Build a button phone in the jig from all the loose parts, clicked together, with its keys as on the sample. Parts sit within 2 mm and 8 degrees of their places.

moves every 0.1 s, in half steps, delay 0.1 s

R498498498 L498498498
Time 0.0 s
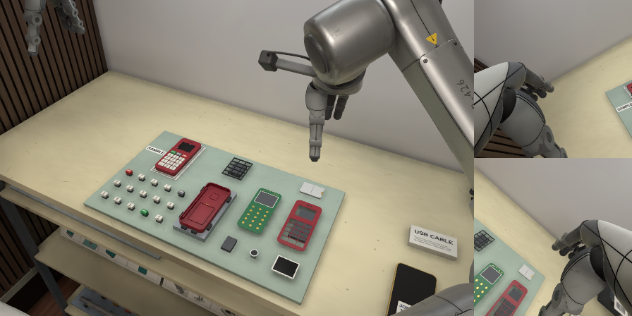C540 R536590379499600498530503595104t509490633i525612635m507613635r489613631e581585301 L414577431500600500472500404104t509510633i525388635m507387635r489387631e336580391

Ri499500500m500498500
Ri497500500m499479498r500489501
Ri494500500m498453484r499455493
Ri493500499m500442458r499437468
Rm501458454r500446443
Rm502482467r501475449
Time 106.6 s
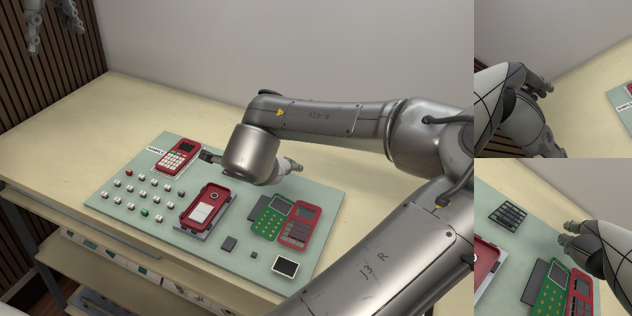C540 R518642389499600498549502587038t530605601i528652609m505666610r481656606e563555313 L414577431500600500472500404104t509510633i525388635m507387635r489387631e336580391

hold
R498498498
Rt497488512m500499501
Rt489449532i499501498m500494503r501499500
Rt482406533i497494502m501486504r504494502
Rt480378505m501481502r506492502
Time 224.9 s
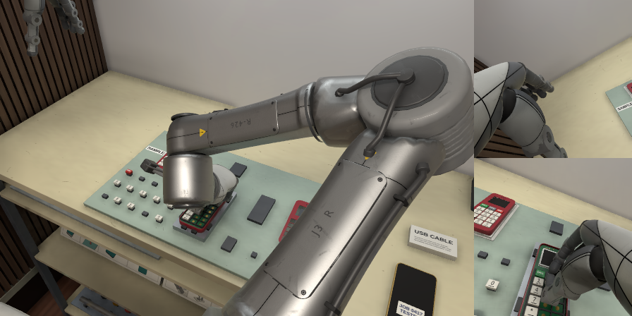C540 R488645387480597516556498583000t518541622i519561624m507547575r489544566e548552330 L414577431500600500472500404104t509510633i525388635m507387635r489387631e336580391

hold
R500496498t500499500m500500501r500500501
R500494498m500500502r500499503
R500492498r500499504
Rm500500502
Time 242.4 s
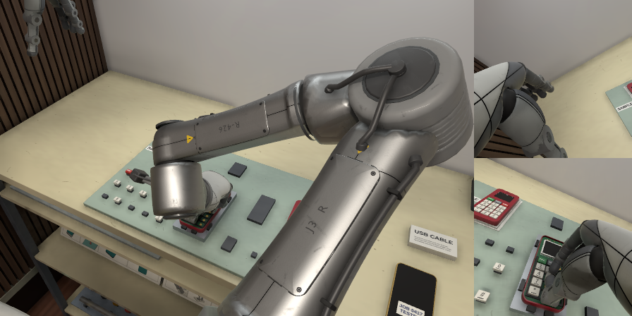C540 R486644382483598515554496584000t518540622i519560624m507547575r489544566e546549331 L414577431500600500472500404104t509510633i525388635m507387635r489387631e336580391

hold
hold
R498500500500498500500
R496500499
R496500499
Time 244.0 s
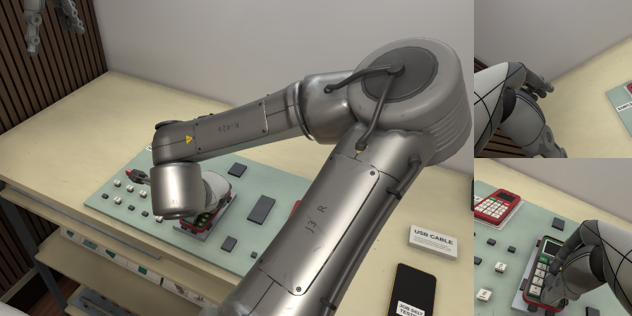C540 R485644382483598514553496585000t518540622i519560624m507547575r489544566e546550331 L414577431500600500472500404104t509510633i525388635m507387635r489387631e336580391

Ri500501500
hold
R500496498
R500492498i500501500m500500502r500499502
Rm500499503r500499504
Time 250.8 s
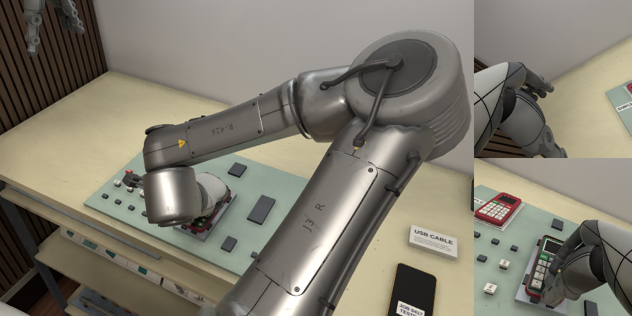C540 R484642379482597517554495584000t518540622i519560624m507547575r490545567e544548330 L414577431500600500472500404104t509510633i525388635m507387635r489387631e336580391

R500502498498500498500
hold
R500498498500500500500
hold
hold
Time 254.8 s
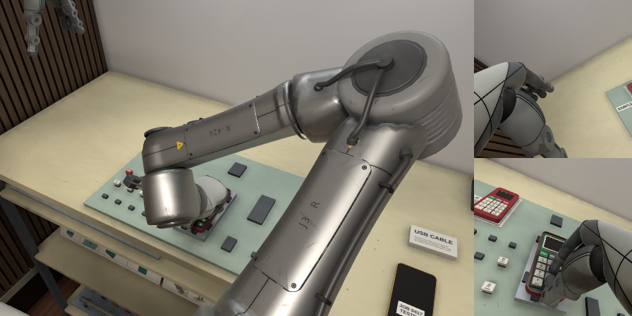C540 R484645379484597516556496583000t518540622i519560624m507547574r490545566e543549332 L414577431500600500472500404104t509510633i525388635m507387635r489387631e336580391

hold
Rt500503499i500498499
Rt500501500i500499500
R501498496t500499500i500501500
hold
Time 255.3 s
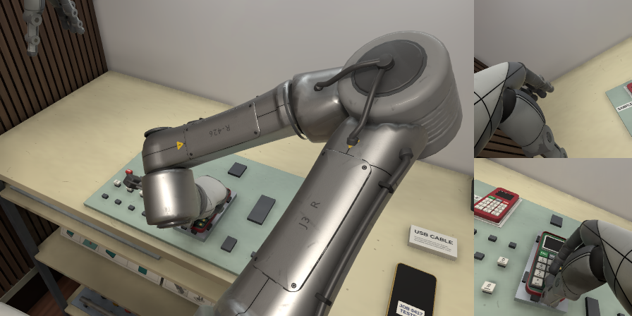C540 R484645379484597516556496583000t518540623i519560624m507547574r490545566e543549332 L414577431500600500472500404104t509510633i525388635m507387635r489387631e336580391

Ri500502500
R500494498i500501500
R500492498i500501500m500500502r500499502
R501494496m500499503r500499504
Rm500499504r500499504
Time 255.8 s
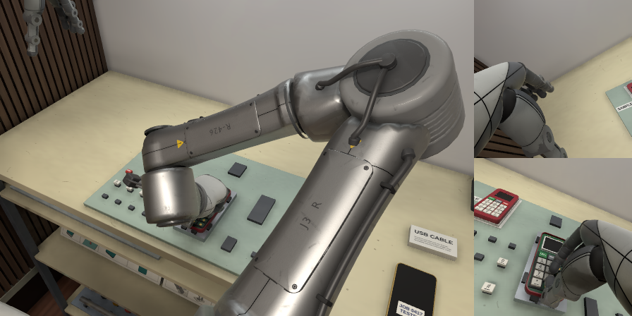C540 R484644379484597516556496583000t518539622i519562624m507547575r490544567e543548332 L414577431500600500472500404104t509510633i525388635m507387635r489387631e336580391

R500498498m499500502r500500503
Rm499500502
R498498498m499501502
R496492501r500500501
R490488506
R485492511502500498500m500500501
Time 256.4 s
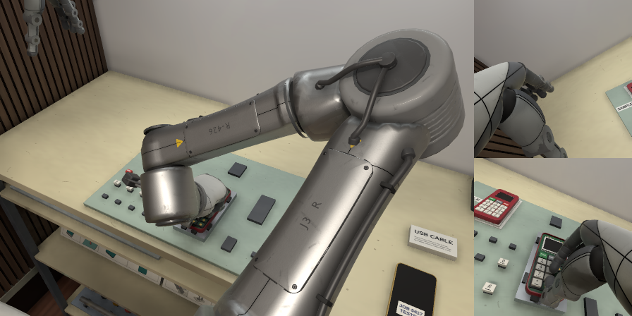C540 R484643379484597516556496583000t518539622i519562624m506547579r490544571e543548331 L414577431500600500472500404104t509510633i525388635m507387635r489387631e336580391

R478500514
R472502516502498498500
R469500520505498497500t500499500i500500499
R466500521505498497500
R466500523505498497500i500501500e463502526
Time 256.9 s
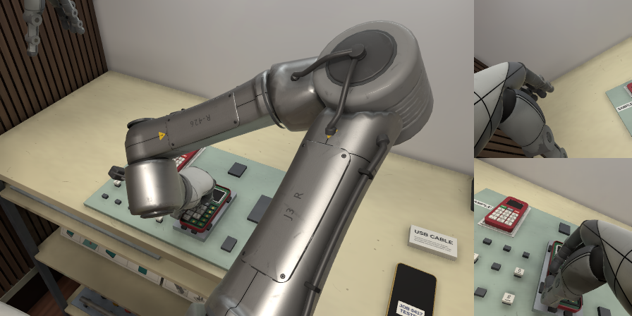C540 R477642384485597518555493583000t518539622i519562624m506547580r490544571e536548337 L414577431500600500472500404104t509510633i525388635m507387635r489387631e336580391

R471500520
R478504516502498498500
R484516509
R488526506
R494520501
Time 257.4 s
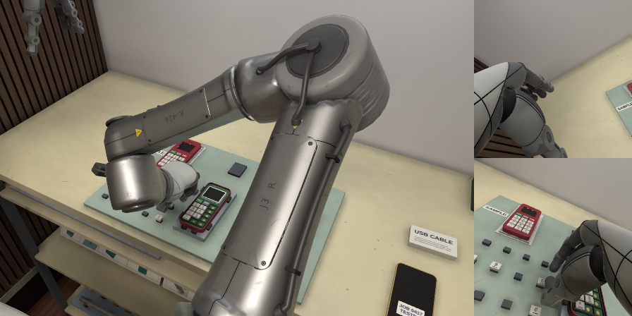C540 R469644389487597520553490584000t518539622i519563624m506547580r490544571e528549343 L414577431500600500472500404104t509510633i525388635m507387635r489387631e336580391

R498510498
R503504497
hold
hold
hold
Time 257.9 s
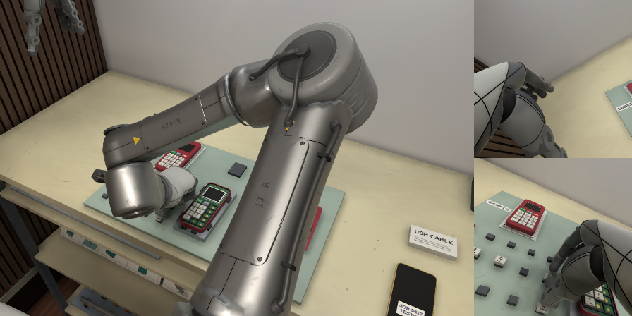C540 R469648389487597520553490584000t518539622i519563624m506547580r490544571e527552345 L414577431500600500472500404104t509510633i525388635m507387635r489387631e336580391

R498500498
R497502497
hold
hold
Rt501502500i500498500
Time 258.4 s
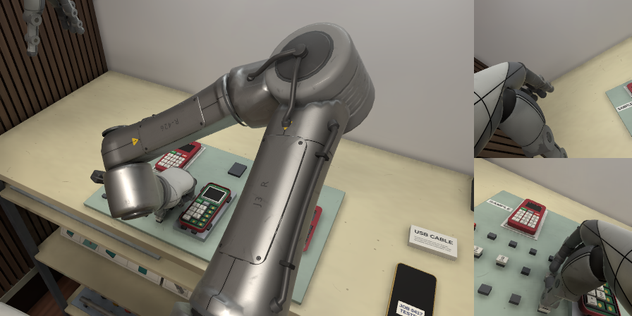C540 R468648389487597520553490584000t518539622i519563624m506547580r490544571e526552346 L414577431500600500472500404104t509510633i525388635m507387635r489387631e336580391

Rt501505500i500494500
Rt501505500
Rt501505500i500494499
Rt500503499i500496498
Ri501496497m500500497r500500497
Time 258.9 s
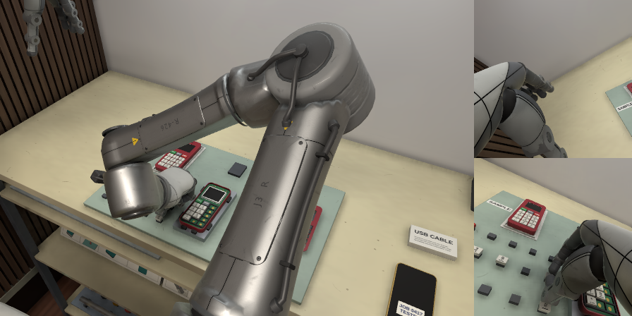C540 R468648389487597520553490584000t518541623i519561625m506547580r490544571e526552346 L414577431500600500472500404104t509510633i525388635m507387635r489387631e336580391

Rt500503498
Rm500500496r500500497
Rm500500497r500501497
hold
hold
R501492496
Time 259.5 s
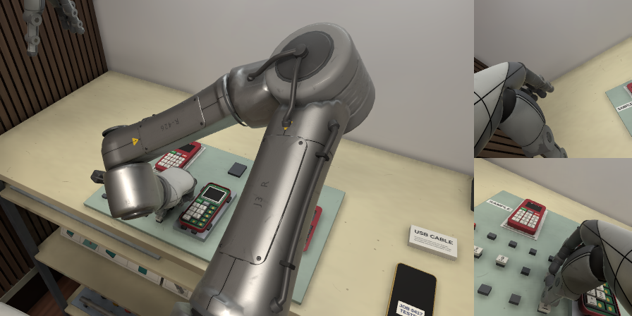C540 R468648389487597520553490584000t518541623i519560624m507547575r490544567e526552346 L414577431500600500472500404104t509510633i525388635m507387635r489387631e336580391

R501482496
R506472491
R514470485
R519478480500500502500e522482476
R524490475
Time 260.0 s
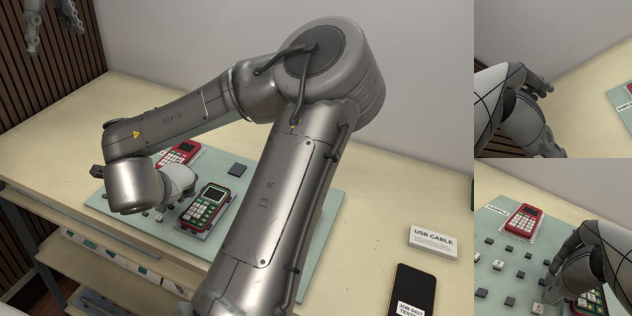C540 R470643388487597520553490584000t518540623i519560624m507547575r490545566e528549343 L414577431500600500472500404104t509510633i525388635m507387635r489387631e336580391

R531496470498500502500
R534498467497500503500
R537498463497500503500
R537498463497500503500
R532498468497500503500
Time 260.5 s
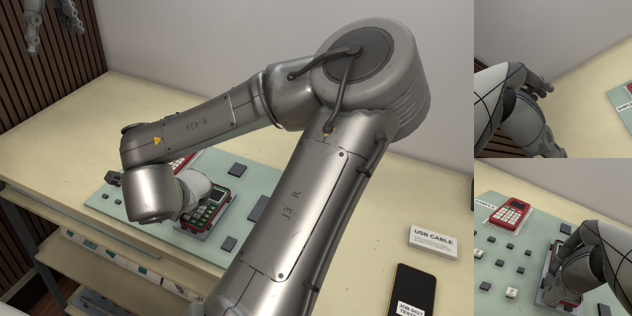C540 R478642380484597519553492584000t518540623i519560624m507547575r490545566e538547335 L414577431500600500472500404104t509510633i525388635m507387635r489387631e336580391

R524500475
R514502485498500500500
R504506493
R500504498
hold
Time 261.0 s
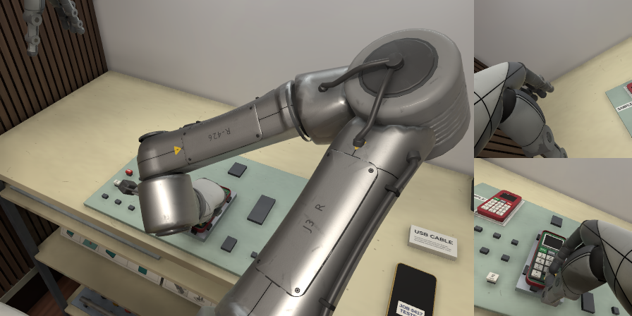C540 R483643375483597517553495584000t518540623i519560624m507547575r490545566e544547330 L414577431500600500472500404104t509510633i525388635m507387635r489387631e336580391

hold
hold
R500500500498504502500
R500502502497508503500
R500504502
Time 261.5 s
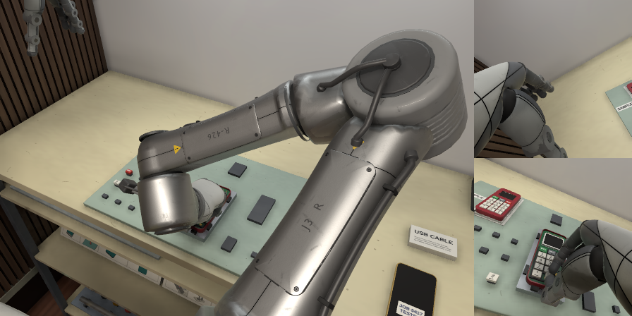C540 R483643375483597516555496583000t518540623i519560624m507547575r490545566e544548331 L414577431500600500472500404104t509510633i525388635m507387635r489387631e336580391

R500506502500502500500e492502508
R500504500
R498502500
hold
hold
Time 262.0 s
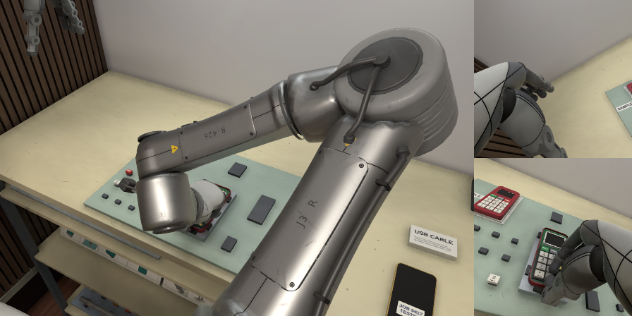C540 R482645376483597516557497582000t518540623i519560624m507547575r490545566e542548332 L414577431500600500472500404104t509510633i525388635m507387635r489387631e336580391

hold
hold
Rt501505498i500497499m500500499
hold
Rt501504498i500498499
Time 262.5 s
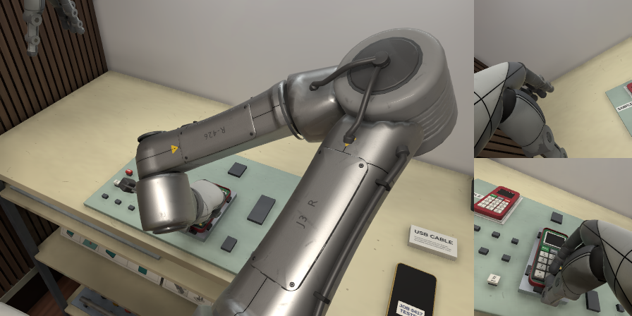C540 R482645376483597516557497582000t518540623i519560624m507547575r490545566e542548333 L414577431500600500472500404104t509510633i525388635m507387635r489387631e336580391

Rt500501500i500499500
Rt500499500i500500499m500500501
hold
R502498498t500498500i500501500
R502494498
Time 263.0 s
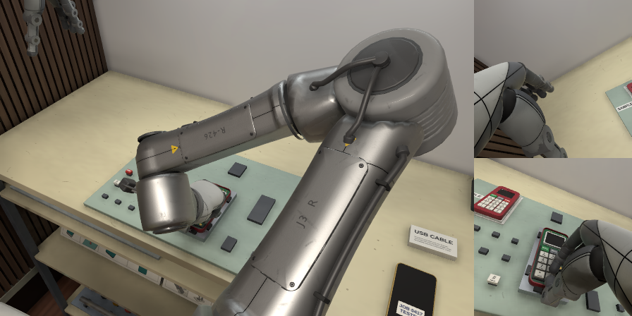C540 R483645376483597516557497582000t518540623i519561624m507547575r490545566e542548333 L414577431500600500472500404104t509510633i525388635m507387635r489387631e336580391

R503490497m500500502r500499502
R503492497t500501500r500499503
Rm500500502r500499504
Rm500500502
Rm500500502r500500502
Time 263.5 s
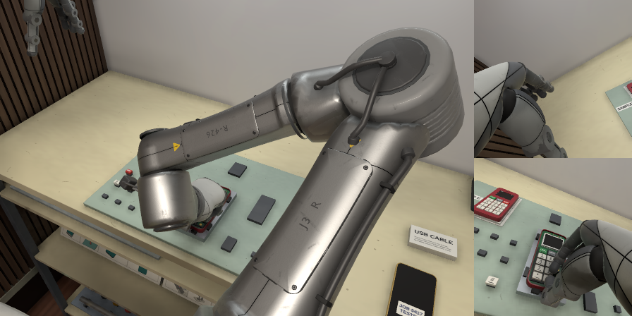C540 R483643376483597516557497582000t518540623i519562624m507547577r490543570e543547331 L414577431500600500472500404104t509510633i525388635m507387635r489387631e336580391

R498498498m500500502
R496494501m500500502
R492490506
R482494514
R472498522
R464500531502500498500
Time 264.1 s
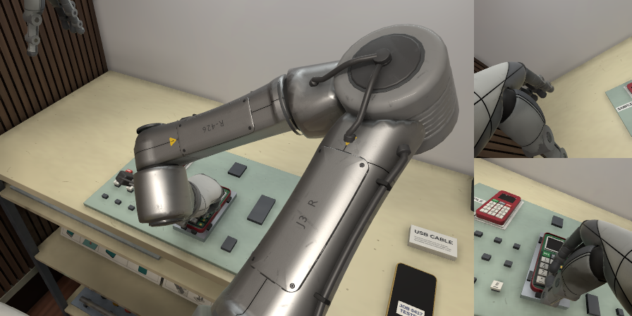C540 R481642378483597516557497582000t518540623i519562624m507546580r490543571e541547333 L414577431500600500472500404104t509510633i525388635m507387635r489387631e336580391

R459502536502498498500
R453502543502498498500t500499500e453508536
R451500546502498498500i500501500
R448498550
R447500552504498499500
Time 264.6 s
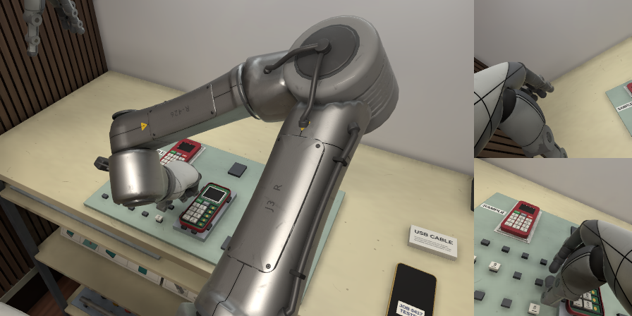C540 R469643389484597517556495583000t518539623i519562624m507546580r490543571e529549342 L414577431500600500472500404104t509510633i525388635m507387635r489387631e336580391

R447502552504498499500
R446500549504498499500
R447500545
R447500543502498498500e447514527
R453498543504498499500
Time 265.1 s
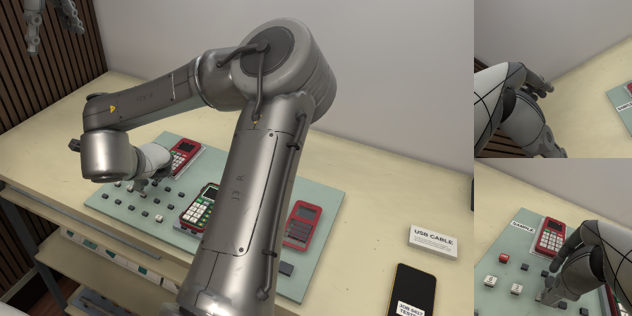C540 R454644404486597518554492584000t518539623i519563624m507547580r490543571e515553351 L414577431500600500472500404104t509510633i525388635m507387635r489387631e336580391

R459498538504498499500
R467498529
R474500523
R480512516
R487524511
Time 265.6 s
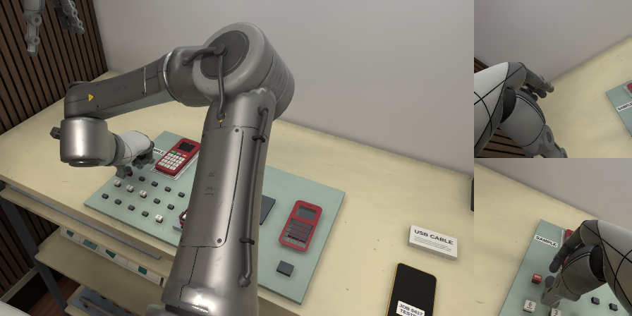C540 R443644414487597519553491584000t518539623i519563624m507547580r490543571e504556356 L414577431500600500472500404104t509510633i525388635m507387635r489387631e336579391

R495522505
R500512500
hold
R501500496
Rt500499499
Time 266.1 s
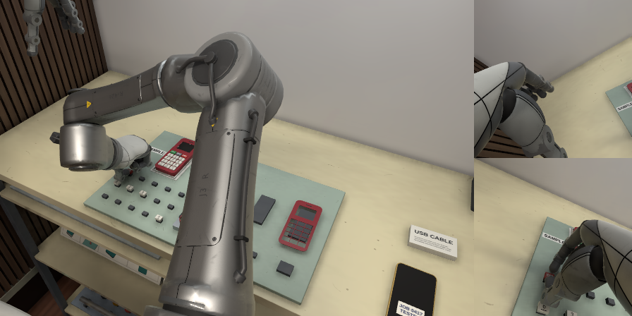C540 R441648416486597520553490584000t518539623i519563624m507547580r490543571e502560358 L414577431500600500472500404104t509510633i525388635m507387635r489387631e336579391

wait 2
R498498498
R498496500
Rt500498501
R500496498t500499501
Rt500500501i500497499
Rt501505500i501494499
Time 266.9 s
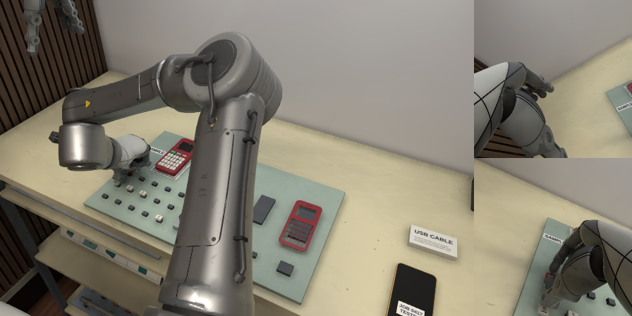C540 R440648416486597520553490584001t517537622i519563624m507547580r490543571e501560358 L414577431500600500472500404104t509510633i525388635m507387635r489387631e336579391

Ri500494500
Rt501506500i500495500
Rt500503499i500498499
Rt501503498i501497497m500500498r500500498
Rm500500497r500500497
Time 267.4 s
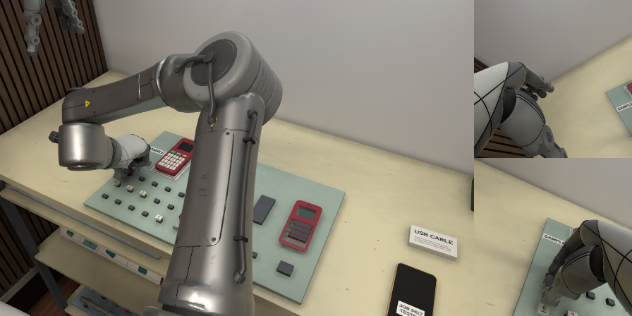C540 R440648416486597520553490584000t518540623i519560625m507547580r490543571e501560358 L414577431500600500472500404104t509510633i525388635m507387635r489387631e336579391

Rm500500497r500500497
Rm500500497r500500497
hold
hold
R500490498
R502482498
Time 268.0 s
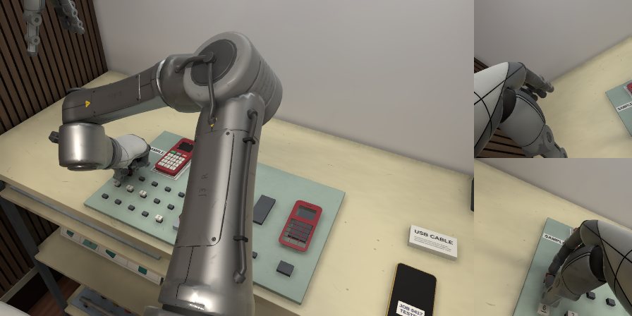C540 R440648416486597520553490584000t518539622i519560624m507547575r490544567e501560358 L414577431500600500472500404104t509510633i525388635m507387635r489387631e336579391

R510474494m500501499r500501499
R517472488
R525480481
R530490476
R537498474
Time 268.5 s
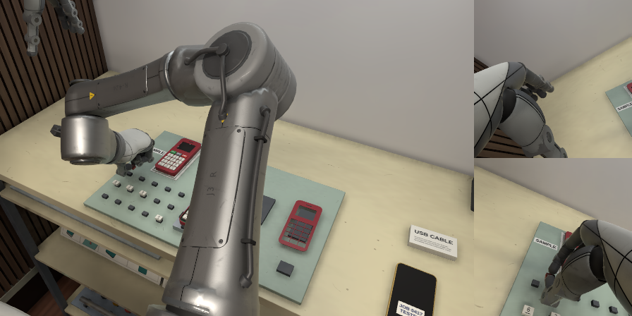C540 R444643413486597520553490584000t518539622i519560624m507548574r490544566e505556355 L414577431500600500472500404104t509510633i525388635m507387635r489387631e336579391

R544502471
R551500466
R557498466498500502500
R562498463e555490474
R564500461498500502500
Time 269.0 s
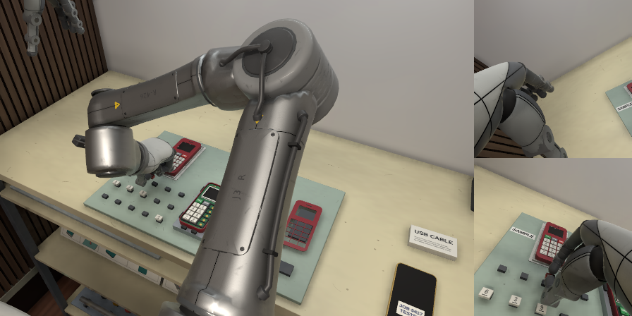C540 R457643405485597520553491584000t518540622i519560624m507548574r490544566e517553350 L414577431500600500472500404104t509510633i525388635m507387635r489387631e336580391

R562498463
R560496462498500502500
R560494462
R559494464e554492461
R559498464498500500500
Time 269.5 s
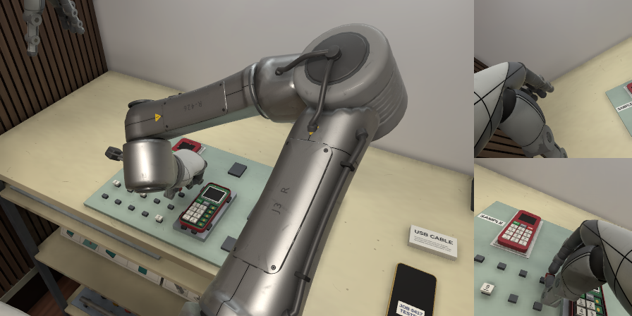C540 R474642395484597519553493584000t518540622i519560624m507548574r490544566e533550341 L414577431500600500472500404104t509510633i525388635m507387635r489387631e336580391

R557500464498500502500
R553500465498500502500
R548498468
R541498472498500500500e535496463
R534500477
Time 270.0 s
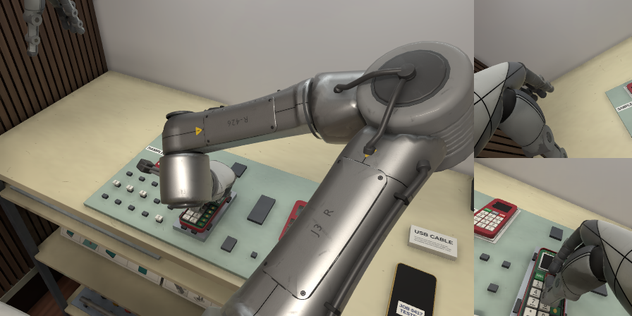C540 R489642387483597517553494585000t518540622i519560624m507548574r490544566e547550329 L414577431500600500472500404104t509510633i525388635m507387635r489387631e336580391

R520502486
R509504496
hold
hold
hold
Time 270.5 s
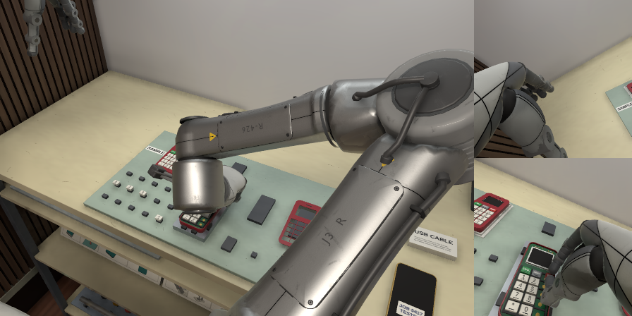C540 R492643385483597517553495585000t518540622i519560624m507548574r490544566e551550325 L414577431500600500472500404104t509510633i525388635m507387635r489387631e336580391

hold
hold
hold
R498498498
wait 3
R500502500500502500500
R500506502500504500500
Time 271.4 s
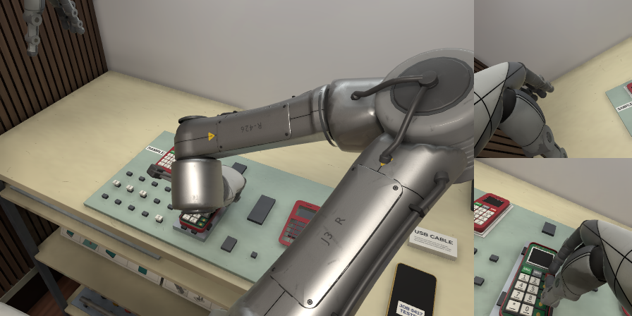C540 R492643385483597517553495585000t518540622i519560624m507548574r490544566e551550325 L414577431500600500472500404104t509510633i525388635m507387635r489387631e336580391

R500508502
R500506500
R500504500
hold
R502502498
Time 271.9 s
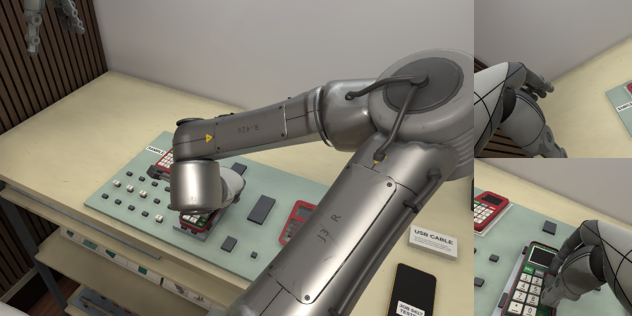C540 R492645385483597517554495584000t518540622i519560624m507548574r490544566e550551327 L414577431500600500472500404104t509510633i525388635m507387635r489387631e336580391

hold
hold
hold
Rt500501500i500498499
R499498496t500499500i500499500
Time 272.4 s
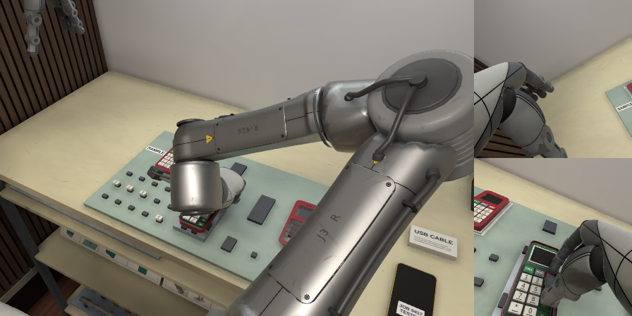C540 R492645386483597517554495584000t518540622i519560624m507548574r490544566e550551327 L414577431500600500472500404104t509510633i525388635m507387635r489387631e336580391

Ri500501500
hold
R500496498
R500492498t500501500i500502500m500500502r500500502
R501490496m500499503r500499504
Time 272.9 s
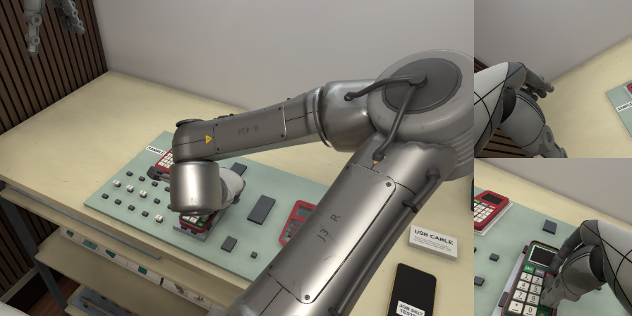C540 R492645385483597517554495584000t518539622i519560624m507548574r490544566e550551327 L414577431500600500472500404104t509510633i525388635m507387635r489387631e336580391

Rm500499504r500499504
R500498498i499500500m500500502r500499503
Rm500500502r500500502
Rm500500502
R498496500
R494488501
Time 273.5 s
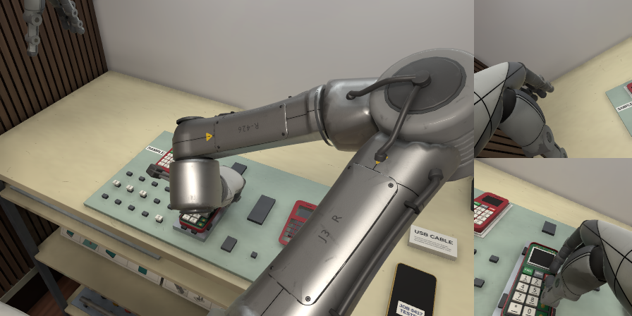C540 R492644385483597517554495584000t518540622i519562624m507547579r490543571e550550327 L414577431500600500472500404104t509510633i525388635m507387635r489387631e336580391

R483488504
R469494509
R456498515502500498500
R447500519e447496545
R440500519
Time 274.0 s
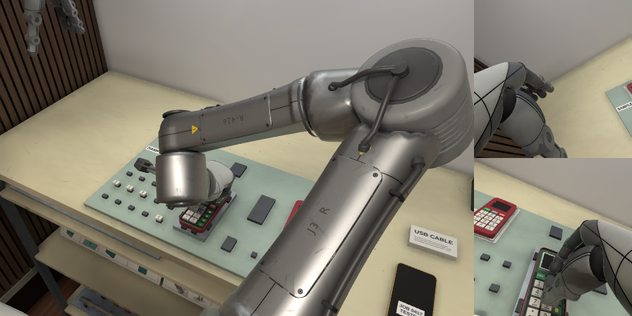C540 R485642388484597517554494584000t518540622i519562624m507547580r490544571e545549331 L414577431500600500472500404104t509510633i525388635m507387635r489387631e336580391

R437500516502498498500
R432502517t500499500i500501500
R427502522502500498500
R427502522502500498500
R432500519
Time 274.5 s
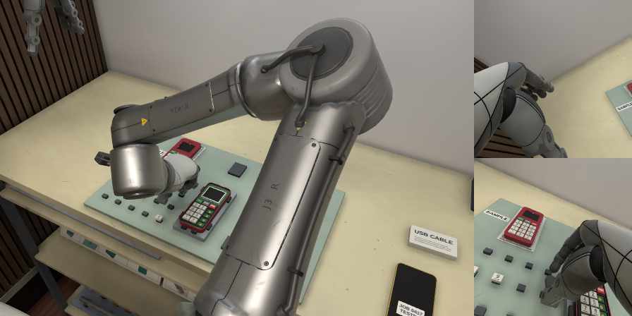C540 R467643394485597518554492584000t518539622i519563624m507547580r490544571e527550344 L414577431500600500472500404104t509510633i525388635m507387635r489387631e336580391

R436498518e438506527
R440498519502498498500
R447498519
R453500516
R465508510502500500500
